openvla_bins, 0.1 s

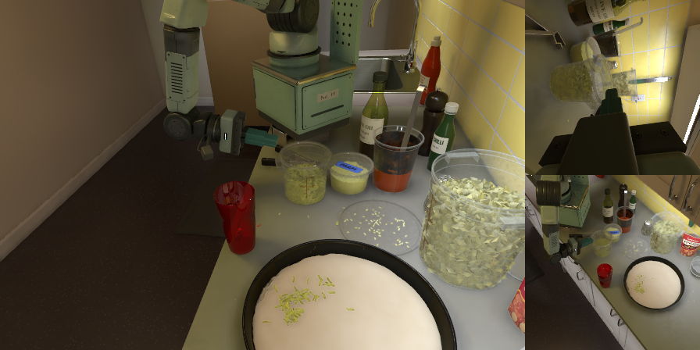R 23 -82 795, 97 22 -10, 12 -80 -59, 0. Camera 1443, -8 -82 -56

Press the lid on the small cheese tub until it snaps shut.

141 130 126 131 119 140 1
